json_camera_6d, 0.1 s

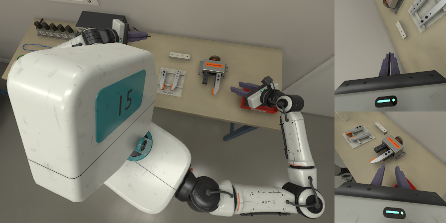R 336 -118 782, -30 -35 88, 85 -51 9, 37. L -111 -366 788, 66 -36 67, -30 68 67, 4. Base. Camera 846, -7 -29 -95
{"right": {"position": [0.336, -0.118, 0.782], "rotation": [-0.422, -0.782, -0.459, 0.854, -0.512, 0.089], "gripper": 0.037}, "left": {"position": [-0.111, -0.366, 0.788], "rotation": [0.691, 0.639, -0.337, -0.304, 0.681, 0.666], "gripper": 0.004}, "base": [0.000, 0.000, 0.000]}

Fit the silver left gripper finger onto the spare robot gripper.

{"right": {"position": [0.279, -0.130, 0.784], "rotation": [-0.345, -0.816, -0.464, 0.907, -0.417, 0.058], "gripper": 0.037}, "left": {"position": [-0.111, -0.366, 0.788], "rotation": [0.691, 0.639, -0.337, -0.304, 0.680, 0.667], "gripper": 0.000}, "base": [0.000, 0.000, 0.000]}
